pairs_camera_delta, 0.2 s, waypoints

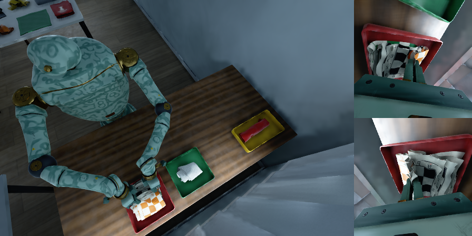R -202 424 818, 38 65 65, -50 -45 74, 5. L -119 376 839, 9 83 55, 50 44 -74, 3. Base. Camera 1005, 0 -42 -91

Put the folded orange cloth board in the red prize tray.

R: position x=-1 y=-1 z=+3 rotation rx=+1.1 ry=-0.6 rz=+0.2 grip=-5 | L: position x=+0 y=-2 z=+4 rotation rx=+1.0 ry=-0.2 rz=+0.1 grip=-3 | base forward=+0 left=+0 turn_left=+0.0
